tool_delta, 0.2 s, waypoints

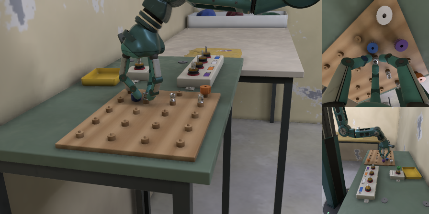R -46 254 807, 0 100 0, 99 0 12, 19, tips 0 -18 152, 16 9 153, -15 9 152. Base. Camera 292, -1 34 94, 100 4 0

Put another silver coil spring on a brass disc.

R500500500500500500491t500505500i496497500m504498500 B500500500
